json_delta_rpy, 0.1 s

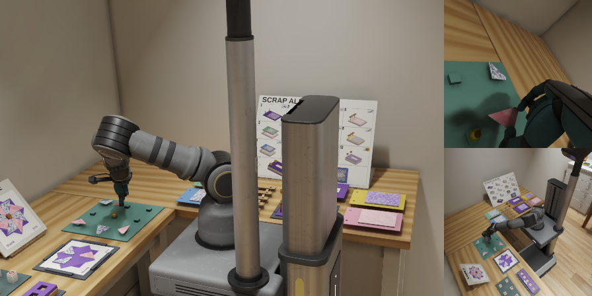R 488 -189 32, 0 0 -100, 45 -89 0, 17, tips 14 18 91, 14 58 92, 5 37 57. Base. Camera -411 1059 734, 38 -86 -34, -92 -39 -5

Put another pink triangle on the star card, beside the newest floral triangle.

{"arm": {"position": {"x": -2.1, "y": 23.0, "z": 2.5}, "rotation": {"roll": 0.0, "pitch": -0.1, "yaw": 0.5}, "grip": 0.02}}
